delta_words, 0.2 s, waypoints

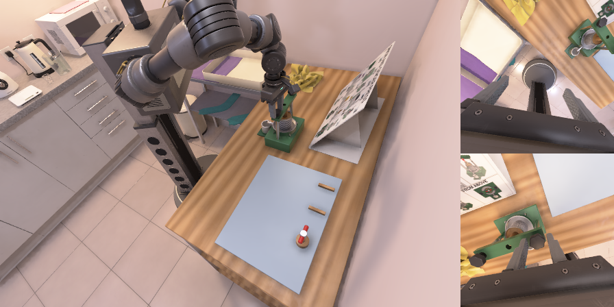R 65 559 648, 0 100 0, -64 0 -77, 38. L -51 353 972, 0 100 0, -7 0 -100, 110. Camera 766, -15 76 64, 98 19 0

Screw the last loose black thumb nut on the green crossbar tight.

R right 0 tipaway 0 close 18 L right 0
